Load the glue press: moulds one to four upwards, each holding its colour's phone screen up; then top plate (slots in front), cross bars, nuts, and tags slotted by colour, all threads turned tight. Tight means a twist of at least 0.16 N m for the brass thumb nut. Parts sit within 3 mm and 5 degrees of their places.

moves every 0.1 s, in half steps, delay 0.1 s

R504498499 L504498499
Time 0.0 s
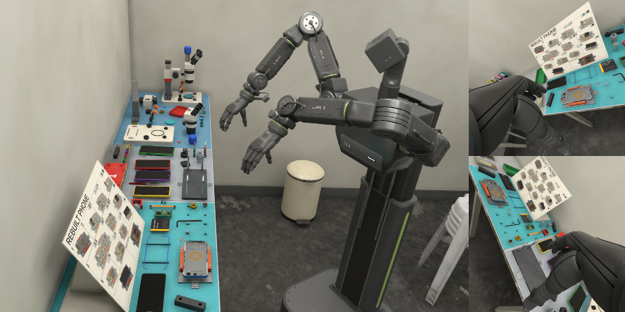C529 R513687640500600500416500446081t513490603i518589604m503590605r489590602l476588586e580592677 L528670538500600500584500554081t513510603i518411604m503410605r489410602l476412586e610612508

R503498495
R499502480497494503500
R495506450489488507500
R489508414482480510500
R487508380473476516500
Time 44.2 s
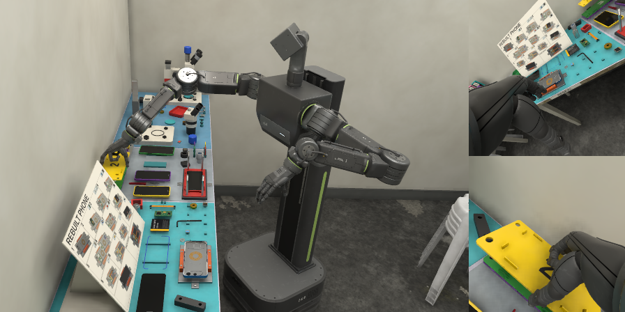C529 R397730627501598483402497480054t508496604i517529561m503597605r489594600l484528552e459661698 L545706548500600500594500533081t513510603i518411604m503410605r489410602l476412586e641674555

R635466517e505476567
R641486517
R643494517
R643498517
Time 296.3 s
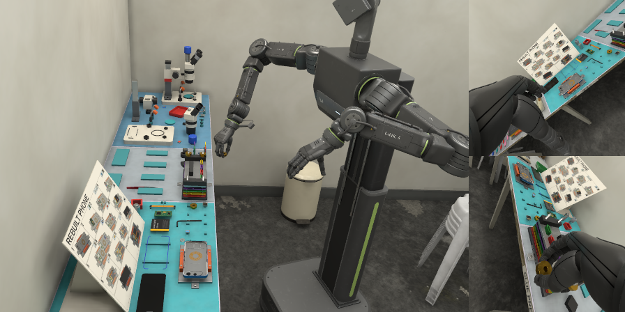C529 R503725653500600500436500423020t512522604i520553605m505555605r491536547l482535543e539632723 L562661515500600500600500509081t513510603i518411604m503410605r489410602l476412586e657629498

R412486401500482500500
R403494391500480500500e411486381
R406496394500482500500e422488374
R412496399500484502500e440494378
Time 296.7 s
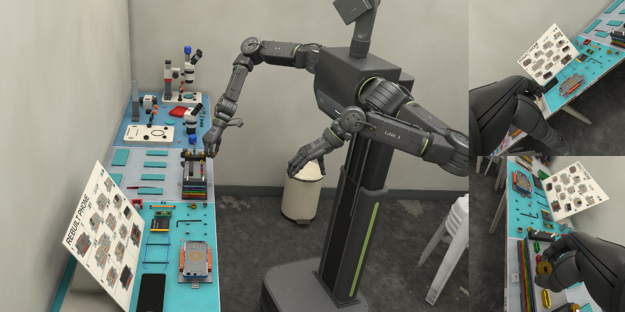C529 R490721638501600500443501418020t512522604i520553605m505555605r491536547l482535543e527629709 L562661515500600500600500509081t513510603i518411604m503410605r489410602l476412586e657629498

R415494404499484504500e457520391
R418496408498484502500e475552407
R436502426498488500500e491560432
R458508452498492500500
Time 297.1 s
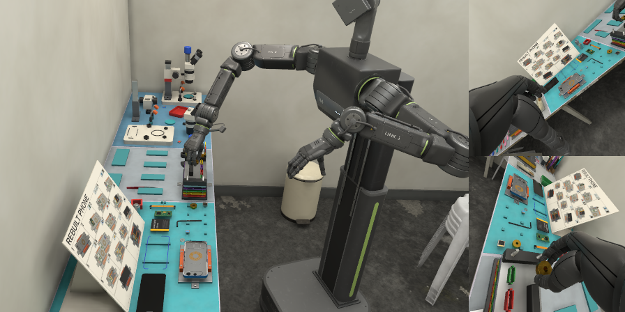C529 R474720620500600501452501412020t512522604i520553605m505555605r491536547l482535543e518631689 L562661514500600500600500509081t513510603i518411604m503410605r489410602l476412586e657630498

R481508478
R494506493
hold
hold
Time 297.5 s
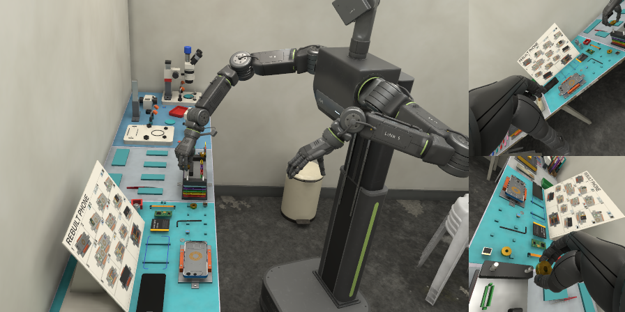C529 R468721614500600500456500410020t512522604i520553605m505555605r491536547l482535543e517637683 L562661514500600500600500509081t513510603i518411604m503410605r489410602l476412586e657630498

hold
hold
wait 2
R505498503
hold
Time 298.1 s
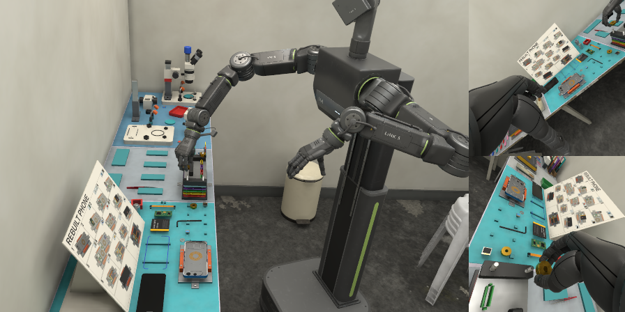C529 R468722614500600500456500410020t512522604i520553605m505555605r491536547l482535543e517638683 L562661514500600500600500509081t513510603i518411604m503410605r489410602l476412586e657630498

hold
hold
R498498498500498500500
R493498497500498498500
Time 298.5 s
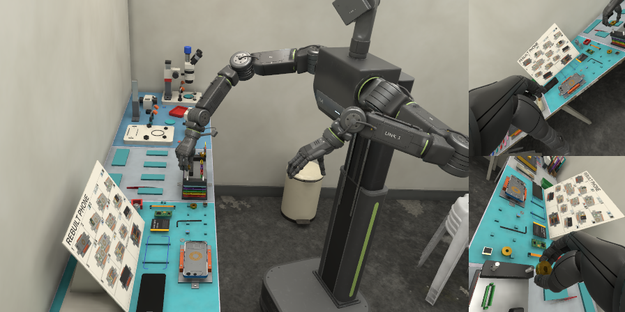C529 R468722614500600500456500410020t512522604i520553605m505555605r491536547l482535543e517637683 L562661514500600500600500509081t513510603i518411604m503410605r489410602l476412586e657630498

R493498497
hold
hold
hold
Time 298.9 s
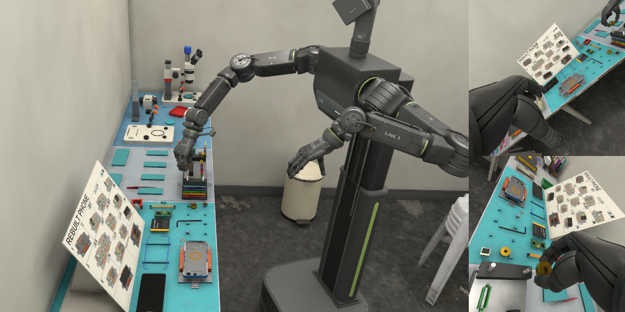C529 R467722613501600500456500410020t512522604i520553605m505555605r491536547l482535543e518639682 L562661514500600500600500509081t513510603i518411604m503410605r489410602l476412586e657630498

hold
R506500499
R507504496500500502500
R509506496
R509506496
R511506495
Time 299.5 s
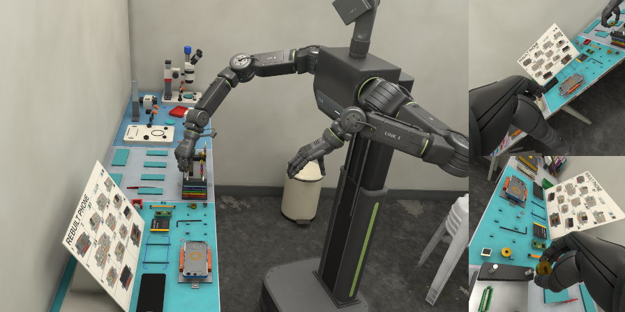C529 R468723612500600500456500410020t512522604i520553605m505555605r491536547l482535543e517639682 L562661514500600500600500509081t513510603i518411604m503410605r489410602l476412586e657630498

R512506497
R510508498
R506508499t500516495m500492497
R504510501
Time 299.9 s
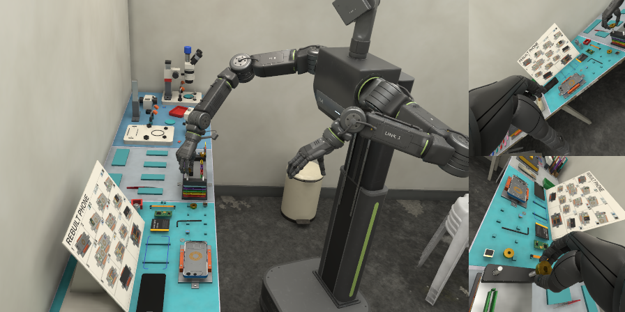C529 R469724612500600500456500410020t512522604i520553605m505555605r491536547l482535543e517639681 L562661514500600500600500509081t513510603i518411604m503410605r489410602l476412586e657630498

R502510502
R502512502
R502512502
R502512502
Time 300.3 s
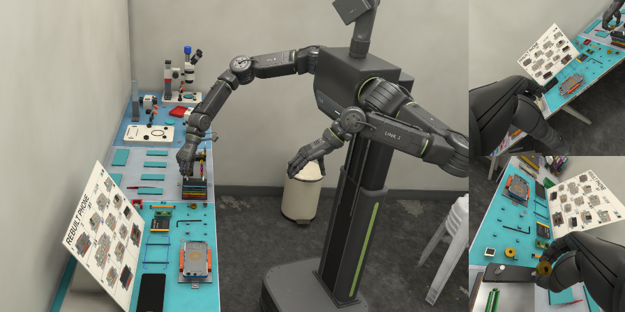C529 R469726611500600500456500410019t512522604i520553605m505555605r491536547l482535543e518641680 L562661514500600500600500509081t513510603i518411604m503410605r489410602l476412586e657630498

R502510502
R502512502
R502512502
R500512502
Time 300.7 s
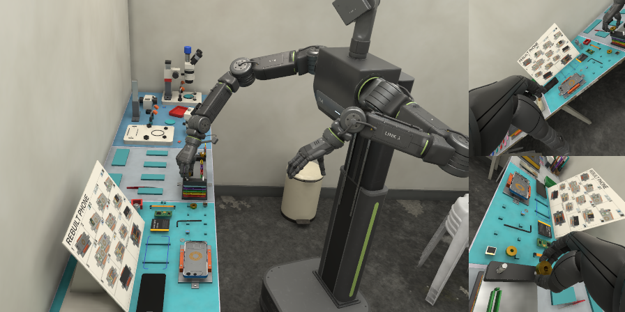C529 R469729611500600500456500410019t512522604i520553605m505555605r491536547l482535543e518643680 L562661514500600500600500509081t513510603i518411604m503410605r489410602l476412586e657630498

R500510502498502502500
R500506502500510502500
R502502502500520502500
R502498502500526500500e482450467
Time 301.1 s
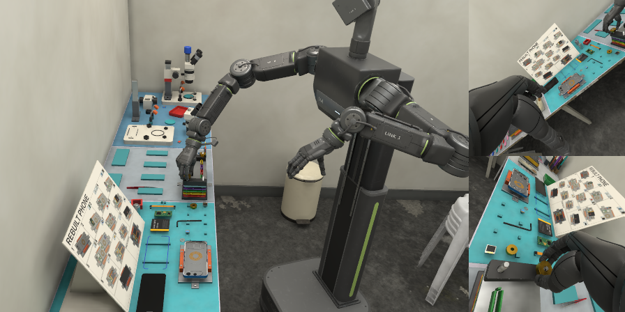C529 R469731611499600500453500412020t512522604i520553605m505556605r491536547l482535543e518644679 L562661514500600500600500509081t513510603i518411604m503410605r489410602l476412586e657630498

R500498502500530500500e482446459
R504498501500528498500e489462468
R506498501500528498500
R504498501498528498500t503516496i499494499
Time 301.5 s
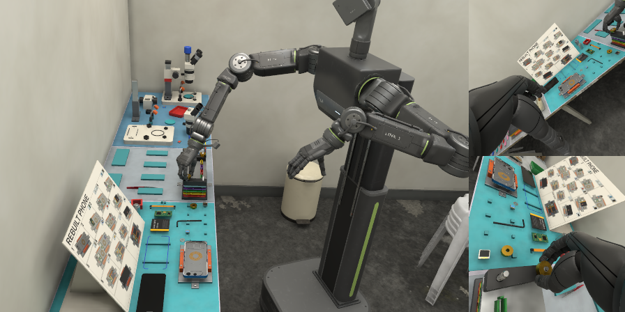C529 R469731611499600501441500420020t511522604i520553605m505556605r491536547l482535543e516636673 L562661514500600500600500509081t513510603i518411604m503410605r489410602l476412586e657630498

R502498502498536500500
R500498502500562500500
R500498502500580502500
R498496502498566502500
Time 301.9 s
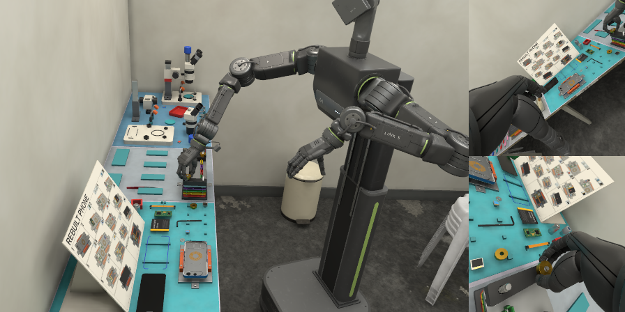C529 R469731611501600500420501440019t511523604i520553606m505556605r491536547l482535543e518642678 L562660515500600500600500509081t513510603i518411604m503410605r489410602l476412586e657630498

hold
Ri499492497m500490496
hold
hold
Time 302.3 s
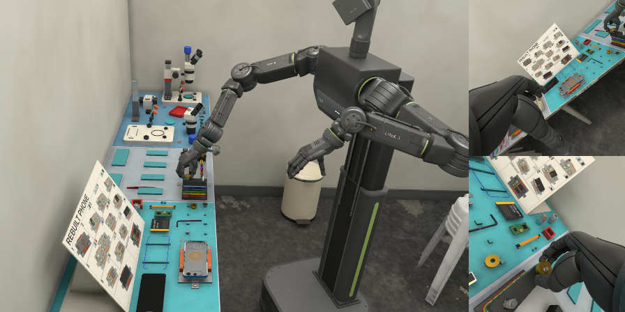C529 R469731611499600500409499459019t512522604i520553605m506556605r491536547l482535543e520648679 L562661514500600500600500509081t513510603i518411604m503410605r489410602l476412586e657629498

R493498497500498500500t502511497i499495499m500494498
R487496489500496500500t500503500i499499500m500498500
R486496464500494500500t499500500i500501500m500501500
R494498446500492500500t500502499i500503500m500504500e494498446
R523500466500492500500t501504499i500504500m500505500
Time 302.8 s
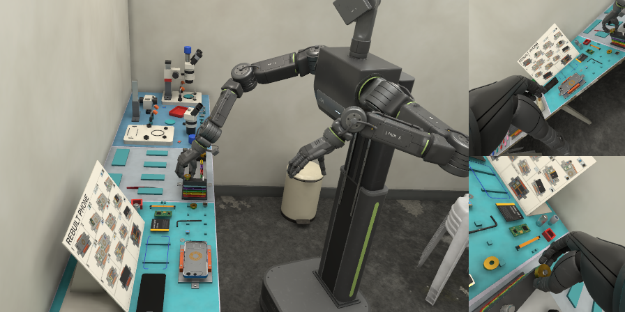C529 R468730609500600500409500457025t510515605i520552605m506554605r491536547l482535543e519648676 L563660515500600500600500509081t513510603i518411604m503410605r489410602l476412586e657629498

R546500506500492500500t501504499i500504500m500504500
R531498548500492500500i500506500r500499503l500499503
R501496569500492500500t501500500i500504500
R484498582500492500500r500498506l501499505
